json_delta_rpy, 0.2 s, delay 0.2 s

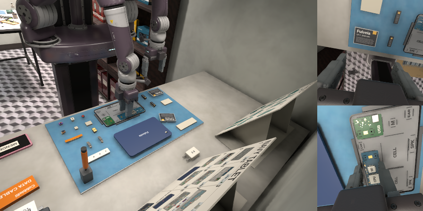R 403 4 45, 0 0 -100, -100 0 0, 33. L 307 220 139, 0 0 -100, 0 -100 0, 94. Base. Camera 932 -362 578, -55 58 -60, 64 75 14

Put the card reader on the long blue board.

{"right": {"position": {"x": 2.6, "y": -31.6, "z": -2.0}, "grip": 0.36}, "left": {"position": {"x": 0.3, "y": -0.1, "z": -0.1}}}
